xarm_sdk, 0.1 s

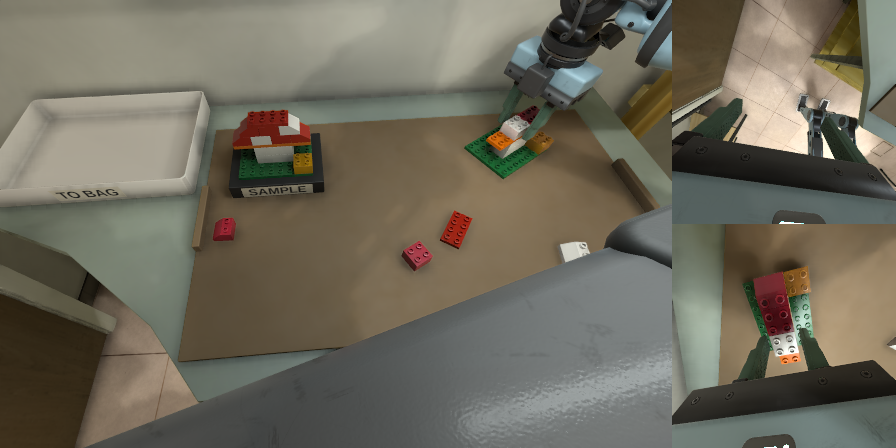R 499 -472 77, 1 0 -100, -97 -26 -1, 42. L 332 374 137, 0 0 -100, 0 -100 0, 110. Base. Head -20 58. Camera 193 -24 453, 50 -18 -85, -34 -94 0
right.set_servo_cartesian([498.6, -472.1, 77.3, -179.4, 0.1, -74.9])
right.set_gripper_position(328)
left.set_servo_cartesian([332.4, 373.9, 136.7, 180.0, 0.1, 0.1])
left.set_gripper_position(850)
base.move(0.0, 0.0, 0.0)
head.move(-20.0, 58.1)

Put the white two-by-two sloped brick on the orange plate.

right.set_servo_cartesian([498.1, -471.9, 81.8, -179.5, 0.0, -75.2])
left.set_servo_cartesian([332.4, 373.7, 136.6, 180.0, 0.2, 0.1])
